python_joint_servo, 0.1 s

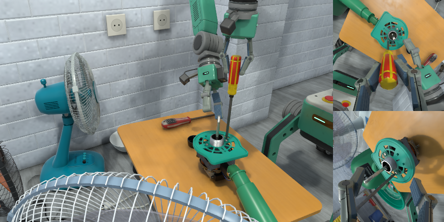R joints 76 38 55 95 46 5 147, 495 -142 410, 29 64 -71, -73 -33 -60, 80. L joints 104 -13 51 73 120 55 115, 482 -87 555, 0 -1 -100, 68 -74 1, 24. Torso joints 37. Base. Camera 936 429 788, -40 -79 -46, -89 46 0
right.servo_j([1.322, 0.671, 0.965, 1.660, 0.807, 0.086, 2.567])
right.gripper.move(0.080)
left.servo_j([1.809, -0.231, 0.885, 1.275, 2.086, 0.958, 2.006])
left.gripper.move(0.024)
torso.move(0.037)
base.move(0.000, 0.000, 0.000)

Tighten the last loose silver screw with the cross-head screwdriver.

left.servo_j([1.854, -0.275, 0.815, 1.273, 2.174, 0.908, 2.476])
left.gripper.move(0.000)
